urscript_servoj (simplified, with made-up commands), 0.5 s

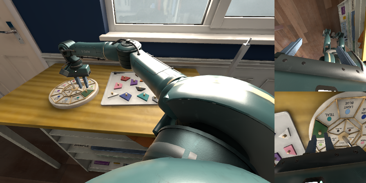R joints 94 27 -99 48 -82 87 -112, 623 -262 81, 0 0 -100, 73 68 0, 25. L joints 12 139 24 100 -32 108 -154, 277 312 424, 0 0 -100, 0 -100 0, 110. Torso joints 374. Base. Head -52 40. Camera 82 -67 447, 47 -60 -64, -79 -61 0
right: servoj([1.6434, 0.4651, -1.7302, 0.8359, -1.4335, 1.5194, -1.9540])
right: rq_move(197)
left: servoj([0.2026, 2.4330, 0.4170, 1.7446, -0.5547, 1.8816, -2.6895])
left: rq_move(0)
set_torso([0.374])
set_base([0.000, 0.000, 0.0000])
set_head([-0.9091, 0.6987])

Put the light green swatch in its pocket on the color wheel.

right: servoj([1.6972, 0.6343, -1.7243, 1.0116, -1.4313, 1.5581, -1.8637])
left: servoj([0.2024, 2.4343, 0.4179, 1.7462, -0.5538, 1.8808, -2.6883])
set_base([0.000, 0.000, -0.0002])
